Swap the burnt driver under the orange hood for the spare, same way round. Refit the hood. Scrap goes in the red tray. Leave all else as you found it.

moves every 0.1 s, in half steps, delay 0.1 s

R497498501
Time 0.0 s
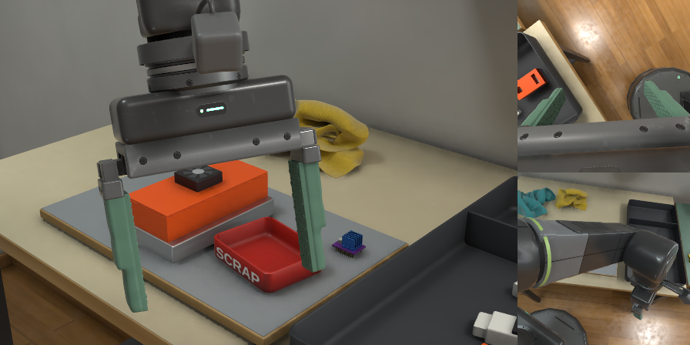C525 R498567349514595472406504466110e420454383

R498500512501506498500
R495500530502516494500
R491500557502528490500
R488500581502542488500
R487500596504552484500
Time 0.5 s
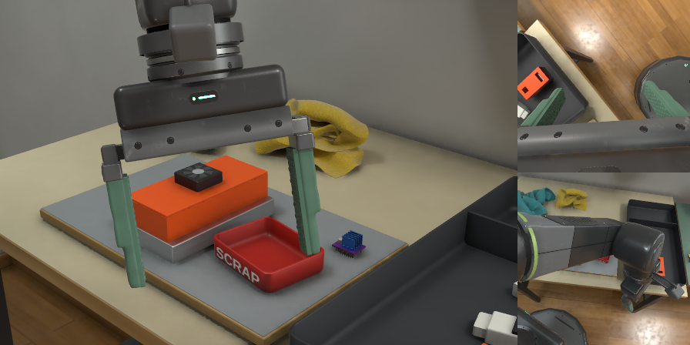C525 R496567358514595471402509481110e419453385

R487502602505558481500
R486504604506560479500
R487504602507560477500
R487506598507560475500
R488506594507558475500
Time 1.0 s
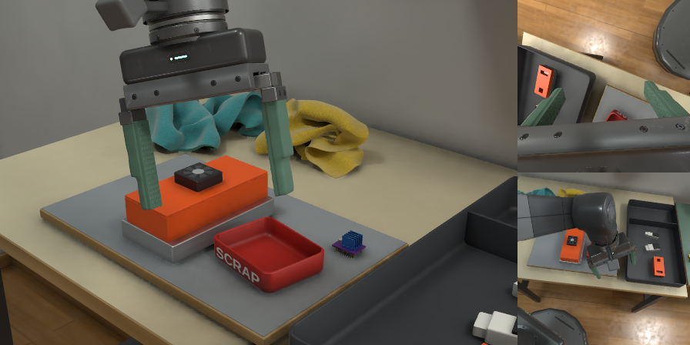C525 R493568385516593467410527535110e416453392

R490508588509558476500
R490508584510558474500
R491508580511558472500
R491508576511558472500
R492510572511556472500
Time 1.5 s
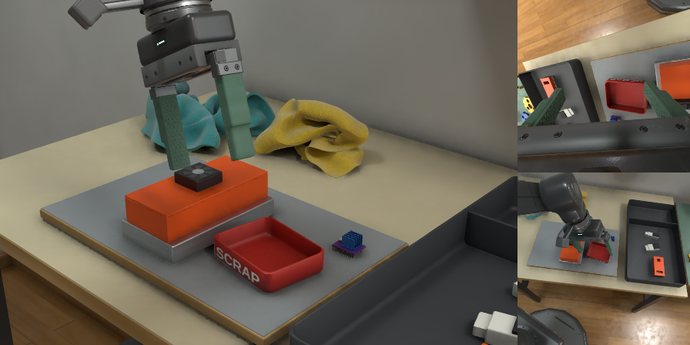C525 R491570408520591464450541576110e417454401

R493510568511556470460
R494512562514556469460
R493510557515554467460
R495512554515554467500
R496512550517554466471
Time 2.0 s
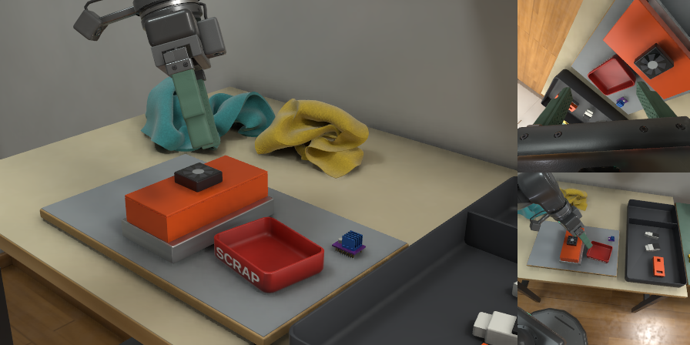C525 R489573425528588462507538592078e419457410

R498514546519552467500
R497514542521550467500
R497514537521548467500
R497512531520542471500
R497508520515532478500
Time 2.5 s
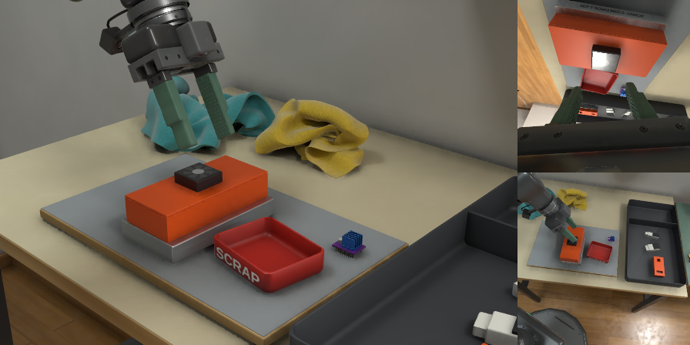C525 R488577436535585462553515583060e420460419

R498506512512522485500
R499504504508512490500
R500500500
hold
hold
hold
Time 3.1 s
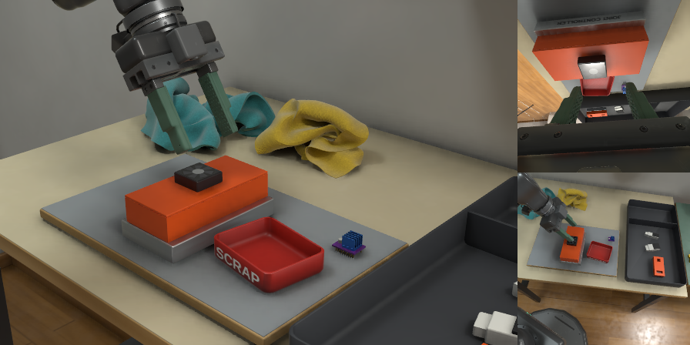C525 R488578440540584463569500573060e420461421

hold
hold
R499498497
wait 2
R497502497
R495512492
R493526489
R492534486
R492536486
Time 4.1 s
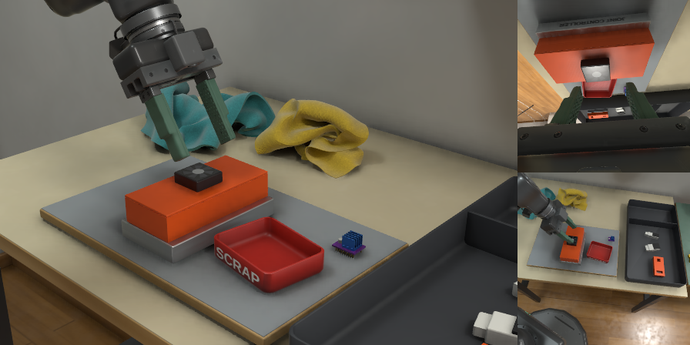C525 R487580439540584463569500573060e421461422

R493530491
R497522497
R499512497
hold
hold
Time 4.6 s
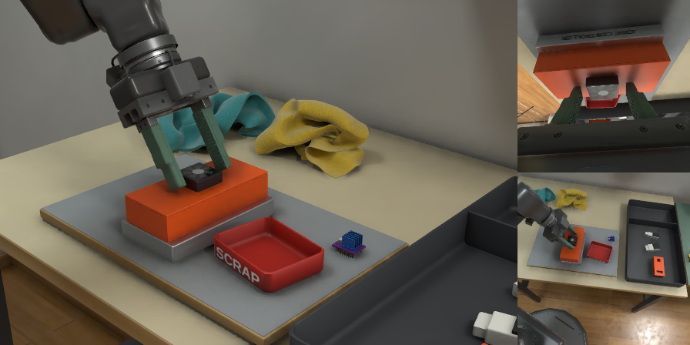C525 R486588437540584463569500573060e424464426

R498498499500500500460
hold
hold
hold
hold
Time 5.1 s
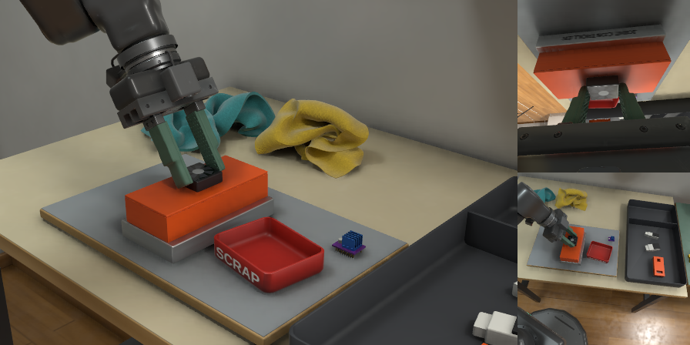C525 R486588437540584463569500573040e424464426

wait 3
R499494497
R499488497
R499476497
R497468501
R481462510
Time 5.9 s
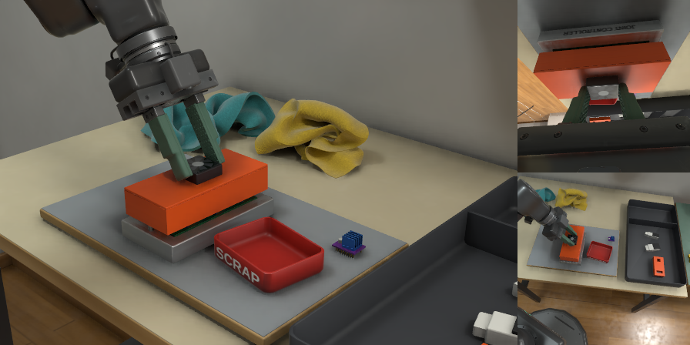C525 R486585437540584463569500573039e422463424

R461458524
R438470541
R423490552
R428528548
R443558538
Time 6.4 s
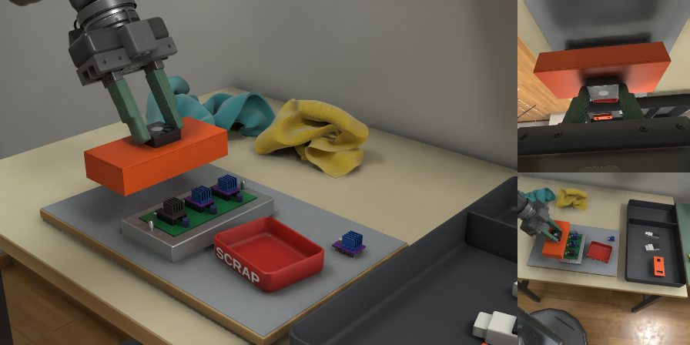C525 R472579446540584463568499573039e412459422

R466564521
R485552507
R496536499
R499520497
R501510498
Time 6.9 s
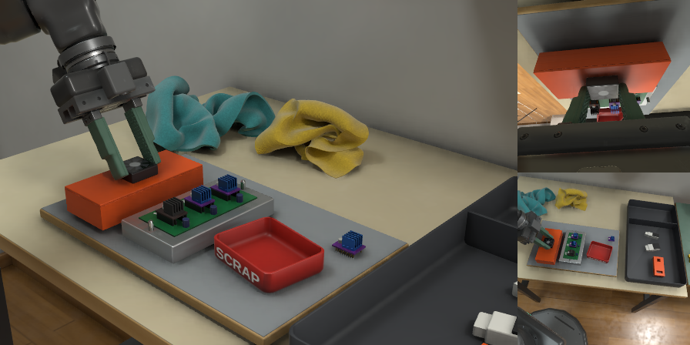C525 R466593450540584463569500573039e413465435

R501506498
hold
hold
hold
R499500497500500500515
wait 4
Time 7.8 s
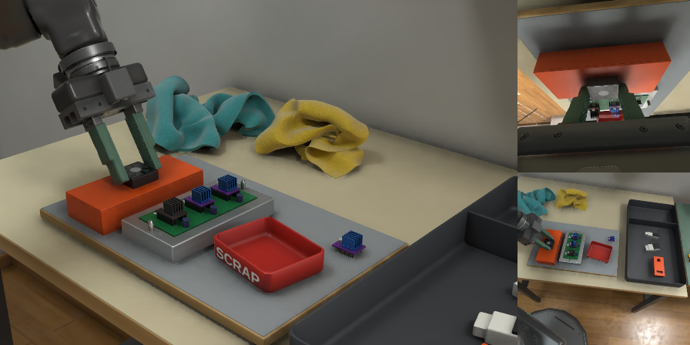C525 R466594450540584463569500573039e414466436

hold
R501492498
R501480498
R505470491500500500476
R513464477
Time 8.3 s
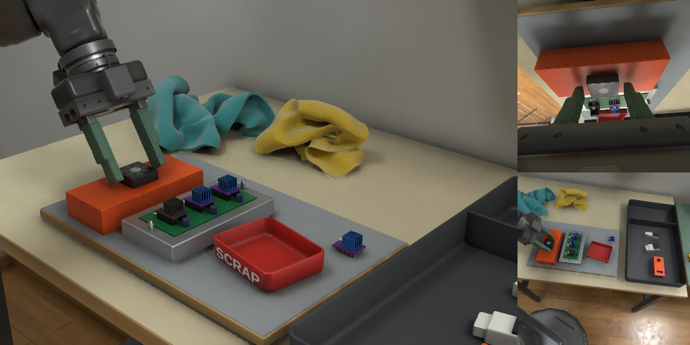C525 R466593450539584463569500573054e413465435

R525466456501500503500
R537472435
R543482426502500501500
R542492428502500501500
R533502442
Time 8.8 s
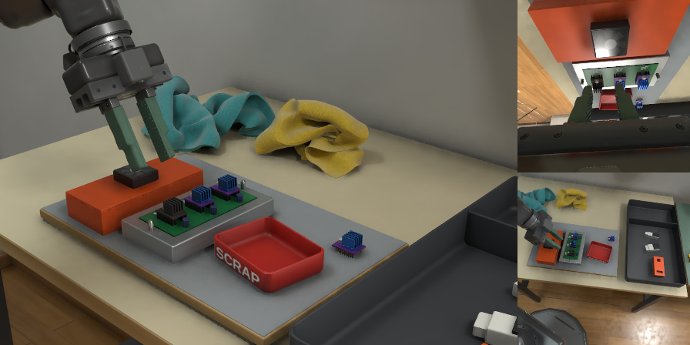C525 R474585438538585464568500573030e415460422

R521510461
R510510480
hold
R501500498
hold
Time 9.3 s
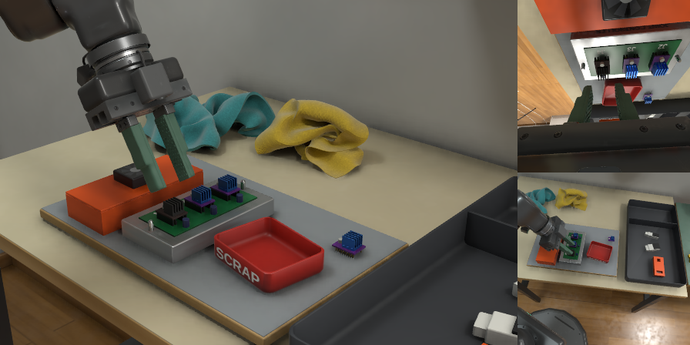C525 R479586429538585464568500573030e419460419

hold
R501518496
R505536493
R504536495
R501524498
R498510499
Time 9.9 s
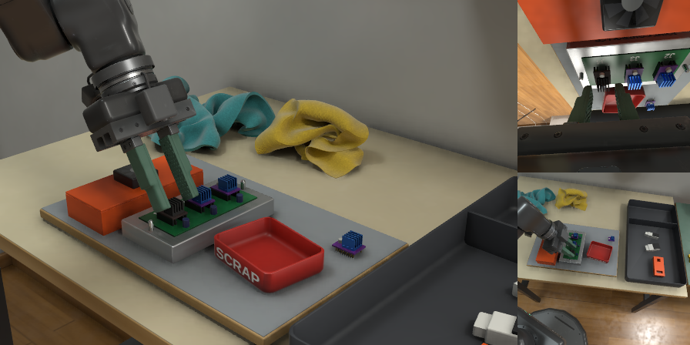C525 R480593428538585464569500573030e423462423

hold
hold
R499500497502500501470
hold
hold
hold
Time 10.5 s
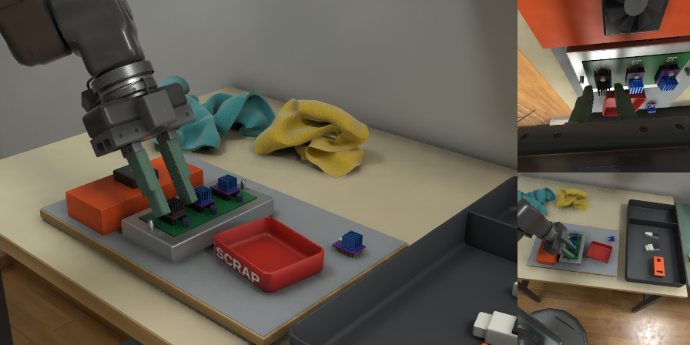C525 R480594428538585464569500573018e424463424

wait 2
R498496499
R500492500
R500484500
R501478496
R517472489500498500500
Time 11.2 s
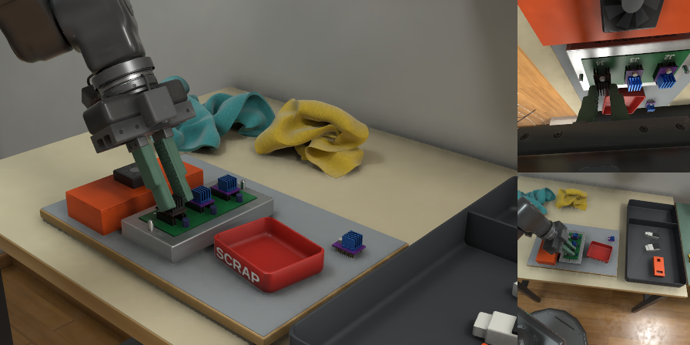C525 R480592428538586464569500573015e423462423

R536470477498494499500
R565480465500490500500
R585492455501486498500
R592506449501484498500
R584514453499484497500
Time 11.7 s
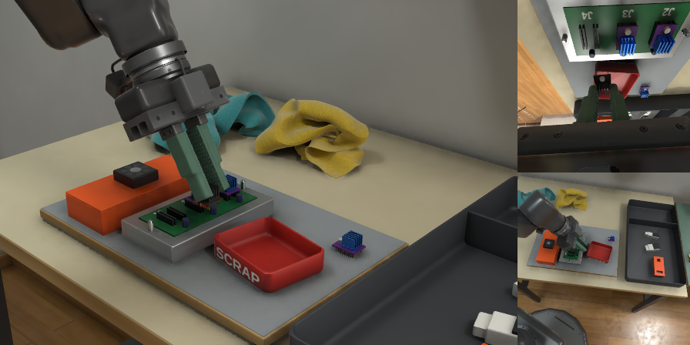C525 R493587422540586467563500577015e426461415

R561520468498488499500
R535522481
R514514492501498498500
hold
hold
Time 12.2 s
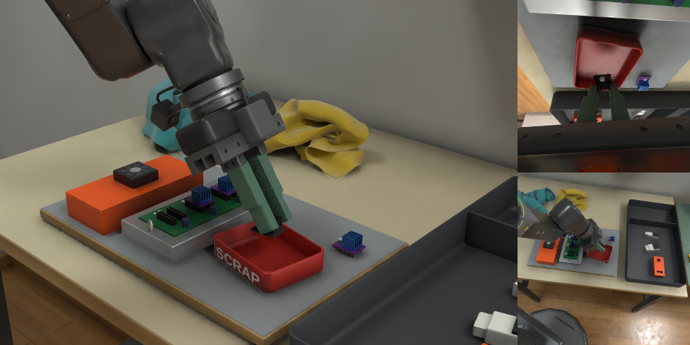C525 R507591414543585470557500582015e438465413

hold
hold
R498500499
R498512499
R498532499
R498538499
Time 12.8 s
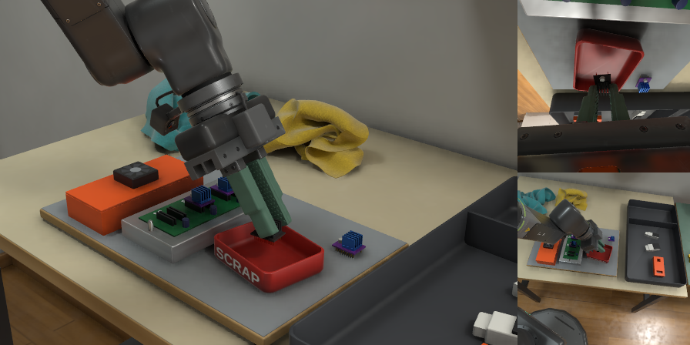C525 R507593414543585470557500582015e438465413

R498526499
R499512497
R499506497
hold
hold
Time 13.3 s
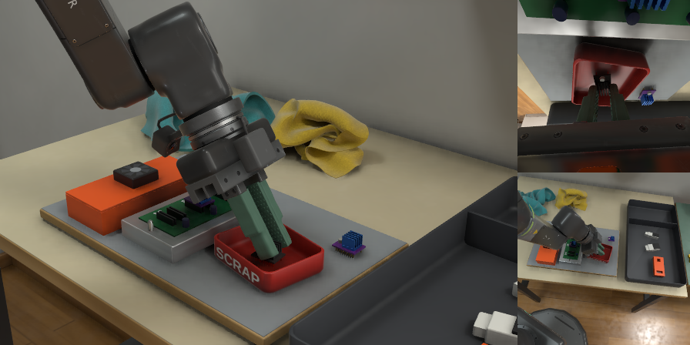C525 R507599414543585470557500582015e444468415

hold
R498498499500500500514
R498500499500500500513
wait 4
R500490500
R500478500
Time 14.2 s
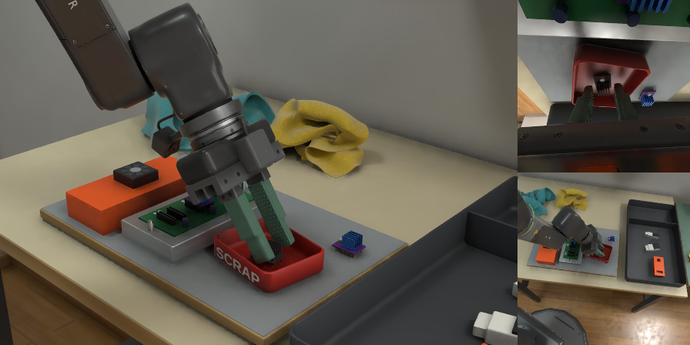C525 R507599414543585470557500582028e444469415

R506468500
R518462505500502500500
R538466512498506499503
R563476520497510497500
R575490522497510497500
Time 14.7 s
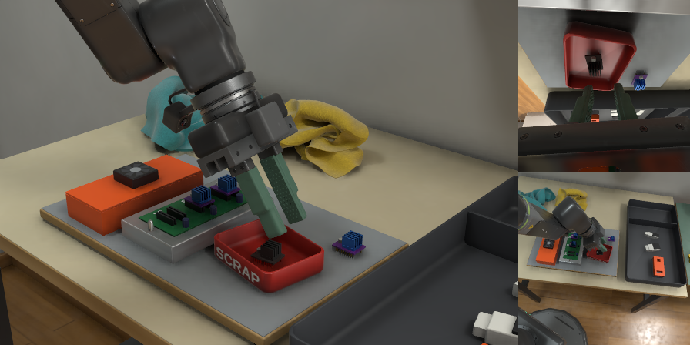C525 R510592415543585470558500582028e440466414

R573504521499510497500
R558512518499508497500
R537516510499506497500
R518512505
hold
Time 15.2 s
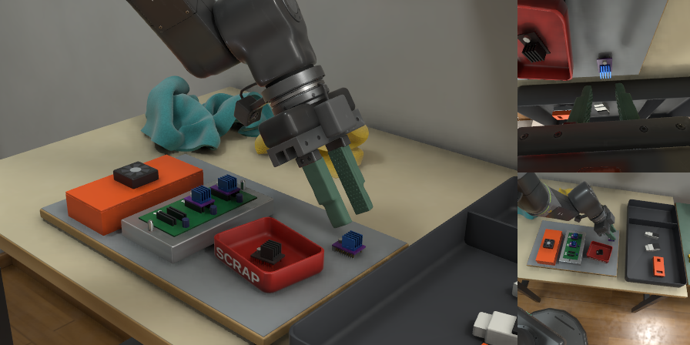C525 R528593421542584464565500576031e450474419

hold
hold
hold
R498514499
R498530499500502500500
R498532499
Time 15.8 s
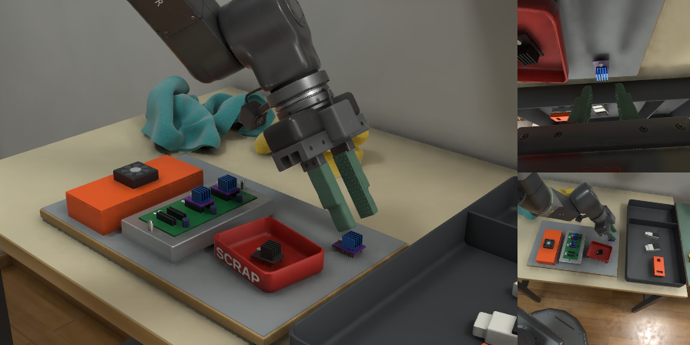C525 R529595421542584464565500576031e451475420

R498522499
R498510499
hold
hold
R499498497500500500469
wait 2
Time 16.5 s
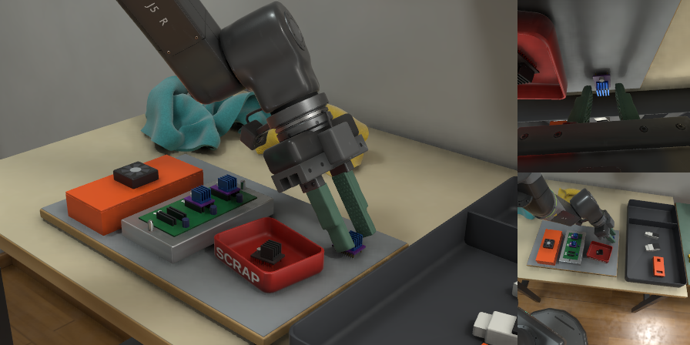C525 R529600421541584464566500575031e454478422

hold
hold
hold
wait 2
R498490499
R496478500
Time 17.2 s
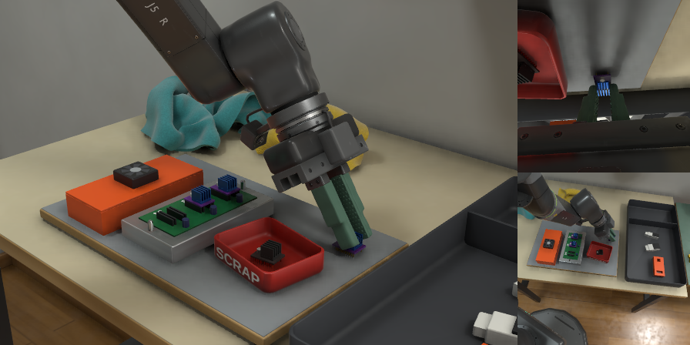C525 R529600421541584464566500575015e454478422

R482466502
R464460504
R437458508500502500500
R414460512
R400466516500502500500
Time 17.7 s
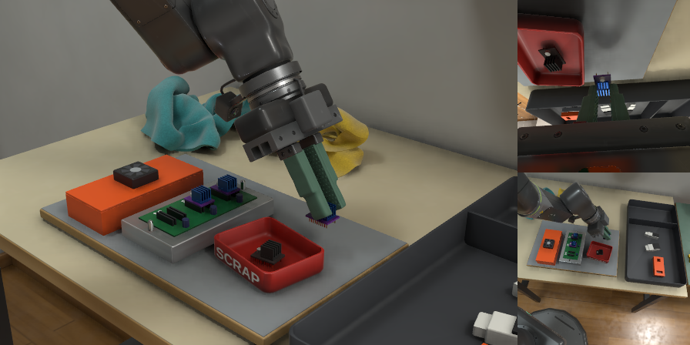C525 R521592422541584464566500575015e445471420

R394474515500504500500
R394484515
R394492515499502502500
R399504513499502502500
R410514513501502503500
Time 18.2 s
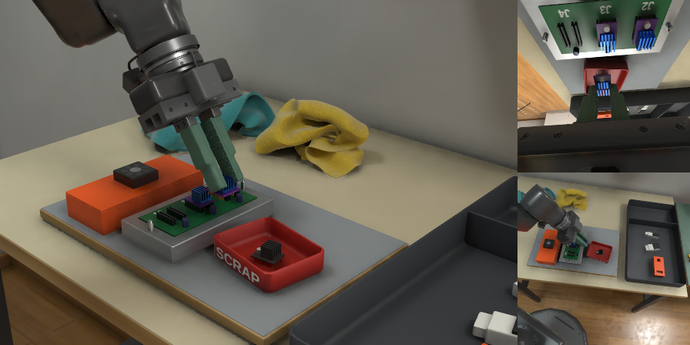C525 R491586427541583463567500574015e427462419

R437524508
R466528504
R487520499
hold
hold
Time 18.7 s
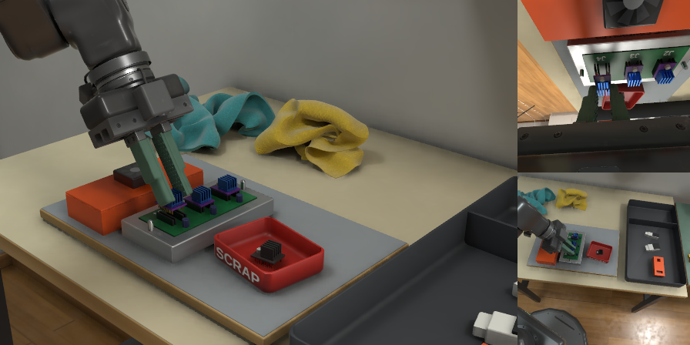C525 R480591428540584463568500573015e422462423

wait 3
R500500500
R500504500500502500500
R500506500
R498508499
R498510499
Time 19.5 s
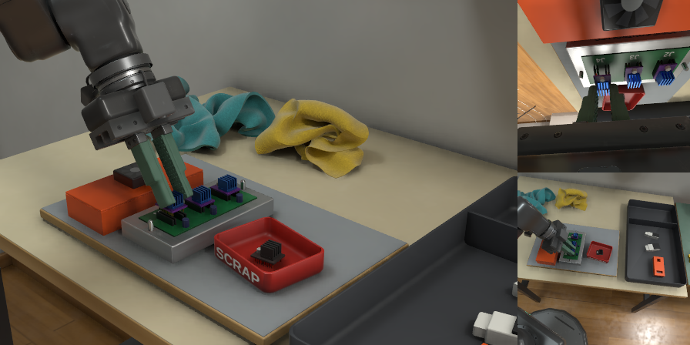C525 R480592428539584462569500573015e423463424

R498510499
R499508497
R499508497
R500508500
R498500499500500500500
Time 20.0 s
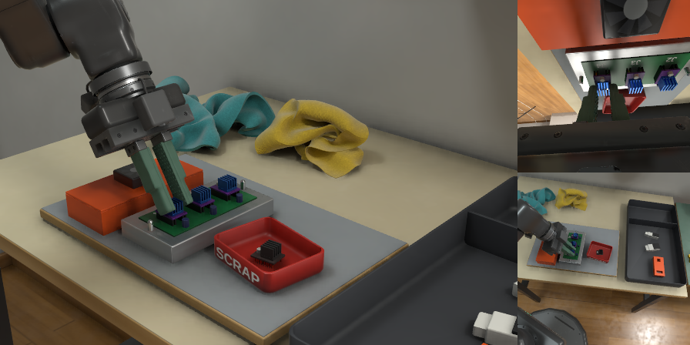C525 R480594428540584462569500573015e424464425

hold
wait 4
R500500500500500500514
R500500500500500500513
hold
hold
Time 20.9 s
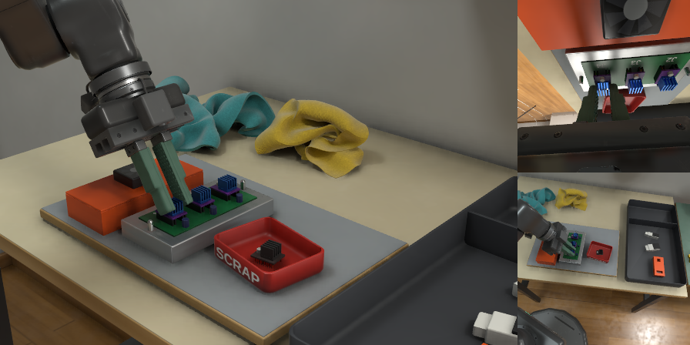C525 R480594428540583462569500573015e424464425

hold
hold
R499496497
R499486497
R497474501
